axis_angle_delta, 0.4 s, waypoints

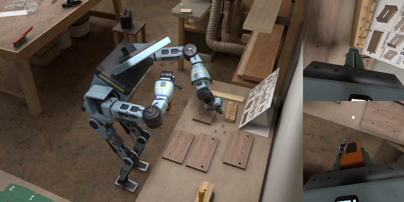R 350 24 1003, 1 0 -100, 50 -87 0, 42. L 663 206 861, 56 22 -80, 81 5 58, 5. Base. Camera 910 -1261 2312, -34 65 -68, 91 42 -5

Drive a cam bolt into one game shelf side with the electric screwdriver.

right position: 0.0 0.0 0.1; gripper: 3.2
left position: 1.7 0.8 0.5; rotation: 0.48 0.07 -0.87 33.7; gripper: 0.0
base: 0.0 0.0 0.0
